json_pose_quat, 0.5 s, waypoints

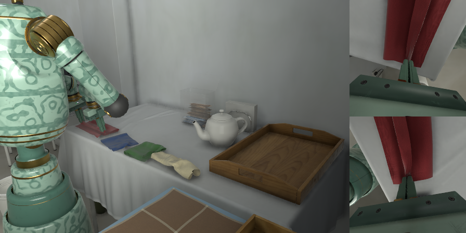R 332 2 33, 19 1 -98, 98 -1 19, 2. L 343 227 29, 18 0 -98, -98 0 -18, 2. Base. Camera -334 -1142 495, 68 66 -31, 69 -72 -5
{"right": {"position": [0.332, 0.002, 0.033], "rotation": [0.065, 0.706, 0.702, 0.073], "gripper": 0.002}, "left": {"position": [0.343, 0.227, 0.029], "rotation": [0.063, -0.705, 0.704, -0.064], "gripper": 0.002}, "base": [0.000, 0.000, 0.000]}

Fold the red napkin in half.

{"right": {"position": [0.331, 0.003, 0.035], "rotation": [0.036, 0.708, 0.704, 0.039], "gripper": 0.027}, "left": {"position": [0.345, 0.226, 0.015], "rotation": [0.017, -0.707, 0.707, -0.017], "gripper": 0.000}}
